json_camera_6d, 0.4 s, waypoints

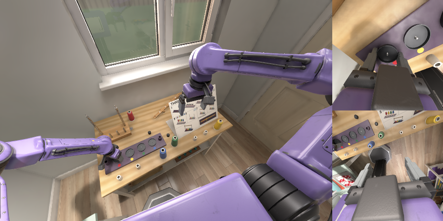R 112 -8 475, 0 66 76, 95 -24 20, 94. L -320 310 721, 0 65 76, 95 23 -20, 57. Base. Camera 783, 0 -65 -76
{"right": {"position": [0.112, -0.008, 0.475], "rotation": [-0.310, -0.718, 0.623, 0.951, -0.235, 0.203], "gripper": 0.094}, "left": {"position": [-0.320, 0.310, 0.721], "rotation": [0.303, -0.724, 0.619, 0.953, 0.230, -0.197], "gripper": 0.057}, "base": [0.000, 0.000, 0.000]}

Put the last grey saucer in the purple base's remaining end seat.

{"right": {"position": [0.111, -0.008, 0.475], "rotation": [-0.319, -0.716, 0.621, 0.948, -0.241, 0.209], "gripper": 0.094}, "left": {"position": [-0.320, 0.312, 0.724], "rotation": [0.295, -0.725, 0.623, 0.956, 0.224, -0.191], "gripper": 0.068}, "base": [0.000, 0.000, 0.000]}
